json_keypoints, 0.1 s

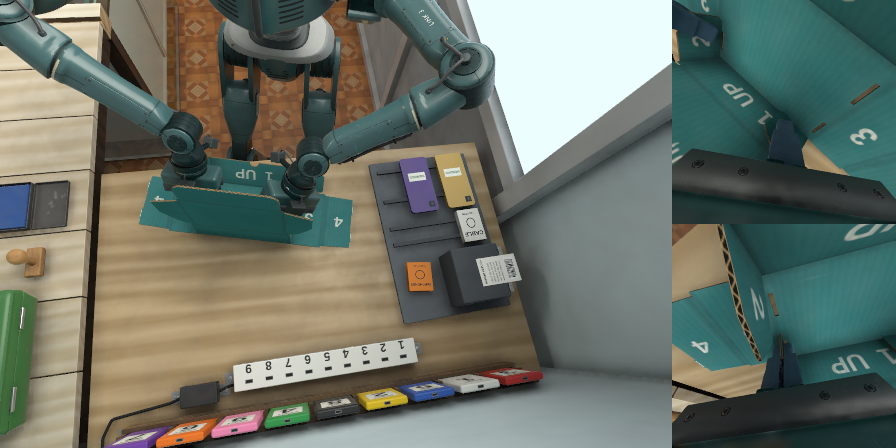R 492 -102 29, 40 0 -92, 0 100 0, 2. L 516 70 44, 44 -34 -83, -24 85 -47, 0. Base. Camera 761 161 836, -32 6 -95, -9 99 9
{"right": {"points": [444.7, -102.8, 139.6, 492.1, -113.5, 29.3, 492.1, -91.3, 29.4]}, "left": {"points": [462.9, 111.5, 143.7, 513.2, 78.8, 39.3, 517.9, 61.9, 48.8]}, "base": [0.0, 0.0, 0.000]}

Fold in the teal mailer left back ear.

{"right": {"points": [446.9, -104.0, 124.5, 492.3, -113.4, 13.4, 492.2, -93.4, 13.5]}, "left": {"points": [461.9, 111.1, 159.7, 508.5, 81.2, 52.7, 513.2, 63.1, 61.9]}, "base": [0.1, 0.1, 0.000]}
